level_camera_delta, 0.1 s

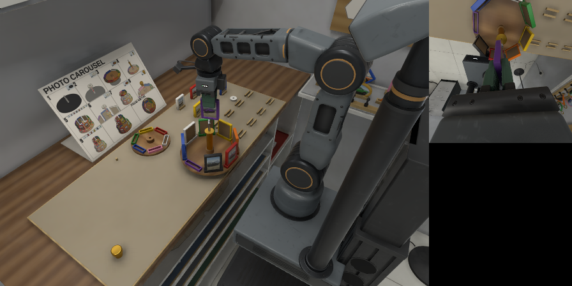R -19 508 716, 0 100 0, 23 0 97, 9. Base. Camera 770, -1 69 72, 100 1 0

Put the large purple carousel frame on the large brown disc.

R469531463499525501491 B500500500
